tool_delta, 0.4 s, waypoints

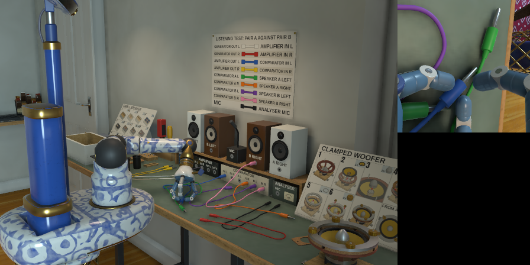R -72 627 1647, -11 80 -59, -92 -31 -24, 23, tips 0 -20 133, 17 10 132, -17 9 133. Base. Camera 642, 0 20 98, 100 0 0

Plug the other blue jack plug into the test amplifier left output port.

R490496497500500500500t500501500i500500500m500500500 B500500500
